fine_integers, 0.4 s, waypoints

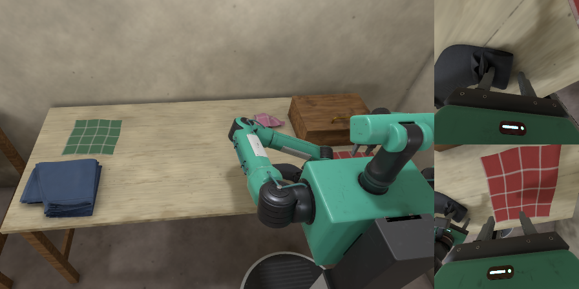R 432 -287 171, 0 0 -100, -5 -100 0, 56. L 401 -69 17, 9 5 -99, -81 -58 -10, 53. Base. Camera -359 505 1169, 67 -11 -74, -13 -99 3
43241,-28726,17063,-31397,732,25,5620,40135,-6882,1669,-27156,13986,-806,5330,0,0,0

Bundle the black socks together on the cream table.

43282,-28709,17061,-31393,732,29,5620,40668,-6415,1400,-27167,13996,-740,3571,4,-3,0
